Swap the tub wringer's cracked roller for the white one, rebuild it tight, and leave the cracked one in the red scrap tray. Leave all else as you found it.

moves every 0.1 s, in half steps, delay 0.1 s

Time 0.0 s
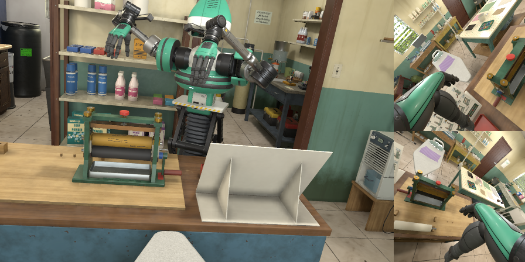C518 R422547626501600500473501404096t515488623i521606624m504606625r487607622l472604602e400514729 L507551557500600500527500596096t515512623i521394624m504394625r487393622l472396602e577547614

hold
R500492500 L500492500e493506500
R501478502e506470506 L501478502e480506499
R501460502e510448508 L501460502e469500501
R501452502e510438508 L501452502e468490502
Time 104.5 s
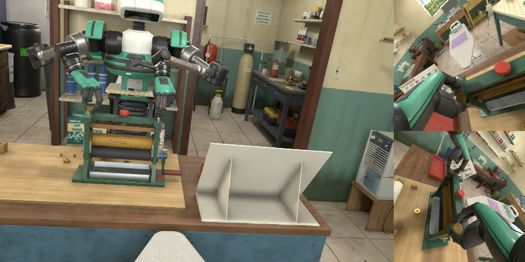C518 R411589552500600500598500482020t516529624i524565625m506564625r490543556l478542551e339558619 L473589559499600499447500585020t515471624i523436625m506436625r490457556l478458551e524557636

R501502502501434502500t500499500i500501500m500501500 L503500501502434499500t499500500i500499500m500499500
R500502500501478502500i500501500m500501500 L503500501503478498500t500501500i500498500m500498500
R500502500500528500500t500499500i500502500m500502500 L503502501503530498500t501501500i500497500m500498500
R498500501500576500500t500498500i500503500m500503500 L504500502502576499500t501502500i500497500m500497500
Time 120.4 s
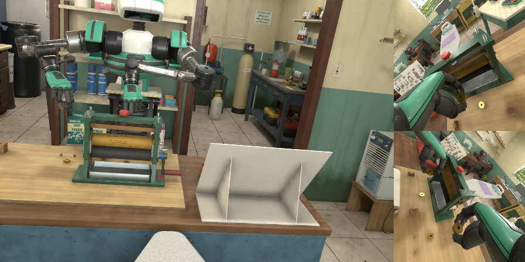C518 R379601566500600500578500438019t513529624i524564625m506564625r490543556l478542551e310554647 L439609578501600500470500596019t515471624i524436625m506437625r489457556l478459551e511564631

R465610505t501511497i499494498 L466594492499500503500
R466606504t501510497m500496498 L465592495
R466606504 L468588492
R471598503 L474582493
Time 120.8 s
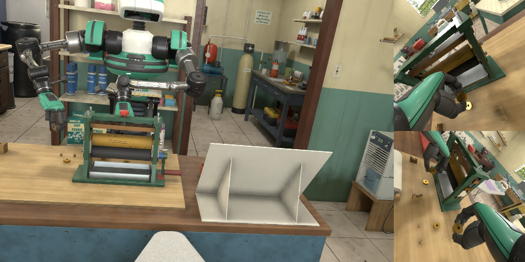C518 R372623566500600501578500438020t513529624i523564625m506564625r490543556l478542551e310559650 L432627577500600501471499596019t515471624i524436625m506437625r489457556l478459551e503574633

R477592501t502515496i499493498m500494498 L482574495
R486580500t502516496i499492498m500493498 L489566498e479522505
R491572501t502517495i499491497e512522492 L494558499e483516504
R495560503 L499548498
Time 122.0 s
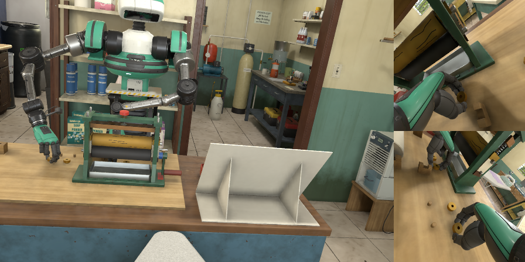C518 R368652567500600500578500438023t513528624i524566625m507566625r490543556l478542551e314568648 L428652576500600500471500596024t515473624i524433625m507435625r489457556l478459551e496582635

Rt501494500i500506500m500506500r500499501l500499501 Lt500505500i500495500m500494500r500501501l500501501
Rt502488500i500509500m500509500r500497503 Lt500508500i500492500m500490500r500501502
Rt502487500i499508500r500498506l501498505 Lt500507500r500502506l500501504
Rt502489500i499506500m500505500l501499504 Lr500501504
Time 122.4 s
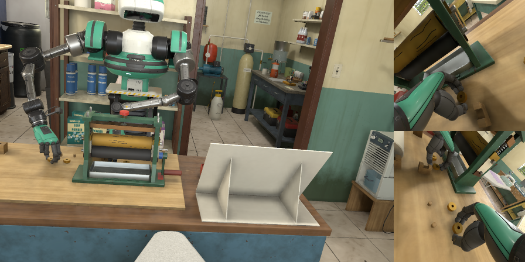C518 R368652567500600500578500438037t514521624i524573625m507573625r490540558l478541552e314568648 L428652576500600500471500596037t515479624i524427625m507427625r490458558l478459552e496582635

Ri499504500m499503500r500500503 L499500498l501501506
Rt501499500r500500502l500500502 Lr500500502
Rt500503500m500501500r500500504l500499504 Ll501501504
Rt500511499i500497500m500496499r500500502l500500503 Lr500500502
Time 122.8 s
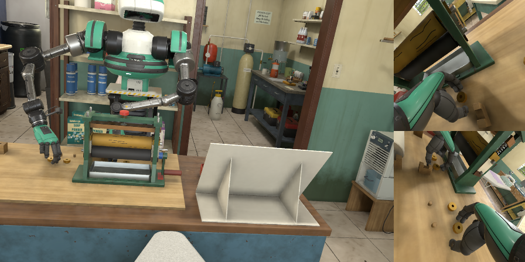C518 R368652567500600500578500438048t516513624i523576625m506576625r490540563l478539556e314568648 L428652576500600500471500596042t515482624i524425625m507424625r490459562l478461558e496582635

Rt500517499i500493500m500493499r500501498l501501499 Lr500500502
Rt501518497i500491499m500492498r500500497 Lr500500502
R500490500t499496501i501501500m500503501r500500502l500500501 L500488500r500500502
R500468500i501505501r500500502l500500502 L500470500
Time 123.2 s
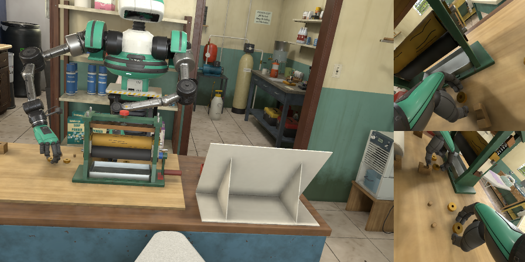C518 R368652567500600500578500438024t516530622i523570624m506569623r490540562l479540557e314568648 L428652576500600500471500596042t515482624i524425625m507424625r490459565l479461560e496581635

R500456500t499489502r500500502l500500502 L500460500
R500470500i500501500r500500501l500499501 L501474502
Rl500499501
Rr500500501
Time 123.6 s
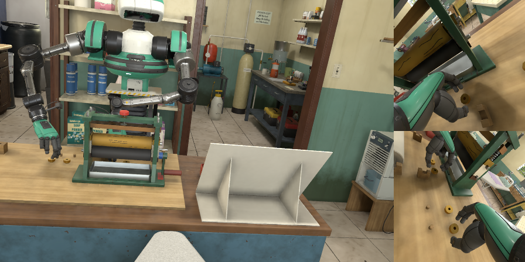C518 R368646567500600500578500438042t515518624i524575625m506575625r490540565l478539559e312565648 L428646576500600500471500596042t515482624i524425625m507424625r490459566l479461560e497580635

hold
R500494500 L500494500
R500476500 L500476500
R501452502 L501456502
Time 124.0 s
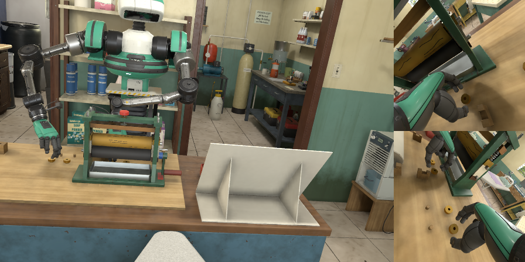C518 R368645567500600500578500438042t515518624i524575625m506575625r490540566l478539560e312565649 L428645576500600500471500596042t515482624i524425625m507424625r490459566l479461560e498580634

R504430499 L504436502
R512416499 L512424504
R522404497 L522410504e534464489
R529398497 L532404508e539460490
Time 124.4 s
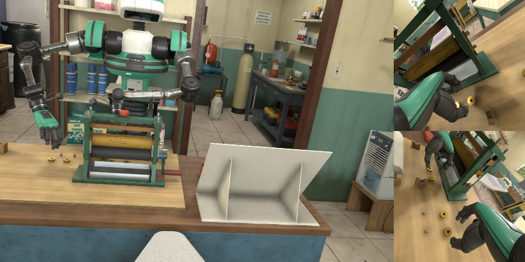C518 R370629567500600500578500438042t515518624i524575625m506575625r490540566l478539560e309559650 L430630576499600500471500596042t515482624i524425625m507424625r490459566l479461560e502575633

R534392496 L536400507e542458494
R535392498 L539400508e539462498
R537392497 L540400509e538460499
R538394496 L538402510e536460500
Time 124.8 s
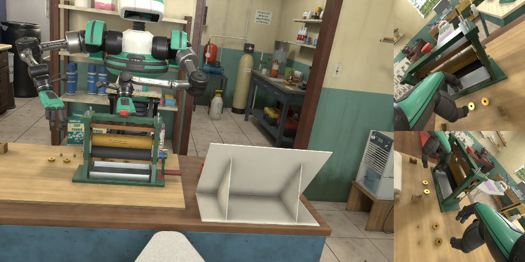C518 R376610566500600500578500438042t515518624i524575625m506575625r490540566l478539560e309555648 L437613577499600500470500596042t515482624i524425625m507424625r490459566l479461560e511567632

R538394496 L538400510
R545400491502502499500t500496500i500504500m500504500 L539402505
R558412482502510496500t500493500i500507500m500507500 L545404496
R574430470503522493500 L551414480501504502500t500505500i499495500m500496500
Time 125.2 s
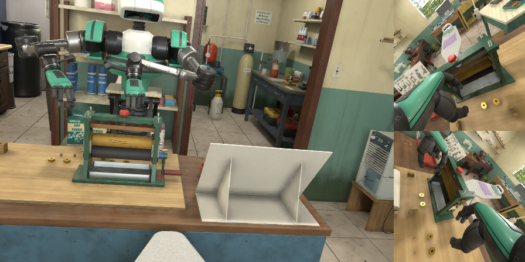C518 R386588564501600501577500436049t515515625i524579625m506579625r490540566l478539560e313553642 L445591579499600500471500596042t515482624i524425625m507424625r490459566l479461560e517559633

R586458459505536489500i500504500 L556436455498514508500t500507500i499493500m500493500
R591482453505546487500e555506439 L559464434496524515500
R590500454506548484500e555510446 L554488423494526516500
R584506456504544485500e557508449 L546502425494524516500
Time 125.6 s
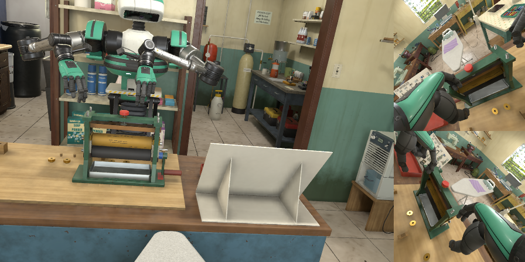C518 R401582557508600503559498419056t515511624i524582625m506582625r490540566l478539560e324554629 L455582570493600499481500598055t515488624i523418625m507418625r490459566l479461560e526556638

R572510461504538488500 L536510432495520513500
R561506466503532491500 L530508441496518512500e512502511
R550506471502528492500 L524508450497516509500e507500507
R542506476501524494500 L523506458497512509500e505500504
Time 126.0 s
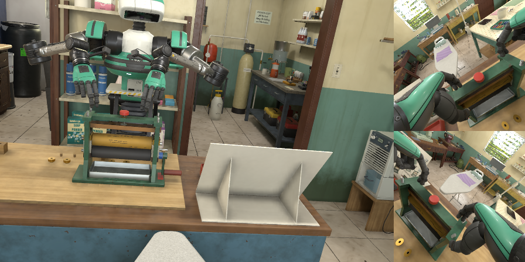C518 R415584549517598504537497407056t515511624i524582625m506582625r490540566l478539560e334556622 L462583557484599498495501600056t515488624i523418625m507418625r490459566l479461560e529557640

R532506483501518494500 L518506469497510507500
R524504489499512496500 L513504477496506505500
R513500494501506497500
hold
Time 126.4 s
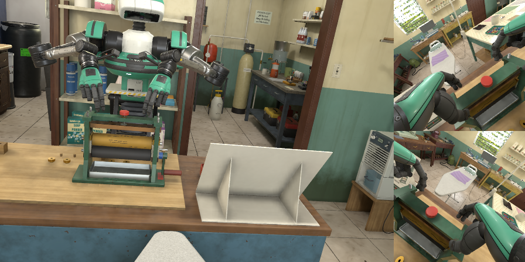C518 R422585546521598502526497403056t515511624i524582625m506582625r490540566l478539560e339557619 L465584550480598497501503600056t515488624i523418625m507418625r490459566l479461560e529558640

L498500501500500500500
hold
hold
hold
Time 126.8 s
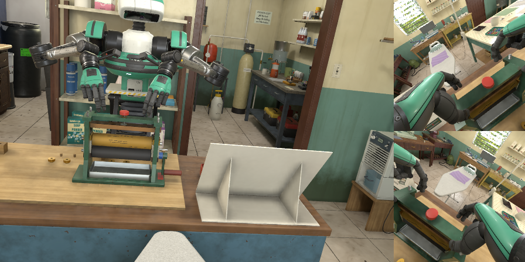C518 R422585546521598503526497403056t515511624i524582625m506582625r490540566l478539560e339557619 L465584550479598497501503600056t515488624i523418625m507418625r490459566l479461560e529558640

hold
R497516499t500502500i500499500m500499500 L500516500t500498500i500501500m500501500
R497532499t500504500i500498500 L500532500t500496500
R497544499500502500500t501510499i500495500m500496499r500500498l500500498 L500544500t500491500i500504500m500503500r500500499l500499499
R499540498t500502500i500499500m500499500r499500500l501500500 L499540498t500500501i500501500m500502500r500500501l501500500
R498534501t500497500r500500501 L500534500t500503500
